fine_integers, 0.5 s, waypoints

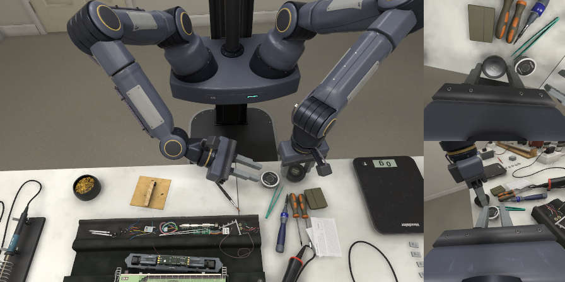R 525 33 72, 21 91 -36, 96 -25 -9, 24. L 501 147 35, 0 0 -100, 16 -99 0, 56. Camera 905 -49 747, -58 -4 -81, 1 100 -5
52497,3307,7223,-17083,-12391,-10891,2409,50129,14692,3464,-31301,-2600,43,5630

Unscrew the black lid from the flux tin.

52368,-464,7187,-21296,-11612,-10366,2408,50137,14729,2178,-29742,-10135,-5,4646
